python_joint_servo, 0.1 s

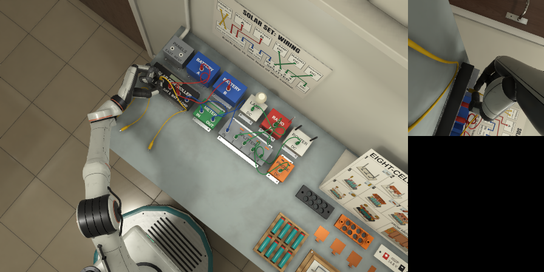R joints -59 46 87 89 -62 -105, 647 515 63, 81 -49 -33, 53 85 5, 0, tips 25 53 154, 26 77 156, 10 64 89, -14 61 80, -31 59 73. Torso joints 431. Base. Camera 441 90 1404, 12 11 -99, 72 -70 1
arm.servo_j([-1.029, 0.802, 1.520, 1.560, -1.083, -1.830])
arm.gripper.move(0.000)
arm.move_thumb(0.025, 0.053, 0.154)
arm.move_index(0.026, 0.077, 0.156)
arm.move_middle(0.010, 0.064, 0.089)
arm.move_ring(-0.014, 0.061, 0.080)
arm.move_little(-0.031, 0.059, 0.073)
torso.move(0.431)
base.move(0.000, 0.000, 0.000)

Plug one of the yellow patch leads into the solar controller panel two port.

arm.servo_j([-1.029, 0.818, 1.525, 1.544, -1.094, -1.796])
arm.move_thumb(0.028, 0.074, 0.142)
arm.move_index(0.030, 0.057, 0.144)
arm.move_ring(-0.014, 0.062, 0.080)
arm.move_little(-0.030, 0.059, 0.073)
